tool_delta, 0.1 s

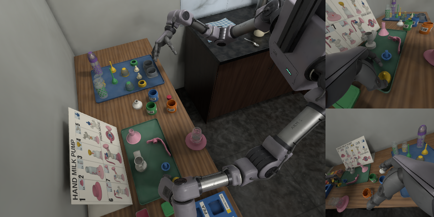R -33 660 869, 20 57 -80, -98 19 -10, 96, tips 15 -12 123, 26 105 124, 5 106 125, -16 106 122, -40 102 103. L -9 879 261, 28 87 41, 88 -7 -46, 27, tips 15 -17 125, 23 -75 126, 5 -43 74, -11 -40 66, -27 -37 59. Base. Camera 1733, -6 79 61, 100 7 0

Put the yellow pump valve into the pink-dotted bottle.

R500500500t500500500i500500500m500500500r500500500 L505503500494499513501t500500500i500500500m500500500r500500500l500500500 B500500500
